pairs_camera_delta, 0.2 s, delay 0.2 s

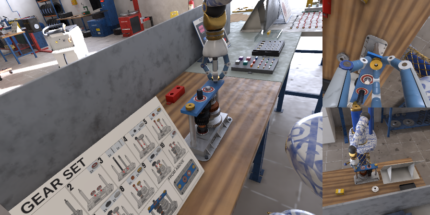R 211 -118 756, 17 82 54, 72 27 -64, 27, tips 0 -22 147, 19 11 147, -19 11 147. Base. Camera 555, -17 -83 -54

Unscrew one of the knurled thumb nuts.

position x=+0 y=+0 z=+0 rotation rx=-8.8 ry=-43.1 rz=-28.2 grip=-18 thumb thumb_x=+0 thumb_y=+14 thumb_z=-6 index index_x=-14 index_y=-9 index_z=-7 middle middle_x=+15 middle_y=-9 middle_z=-7 | base forward=+0 left=+0 turn_left=+0.0
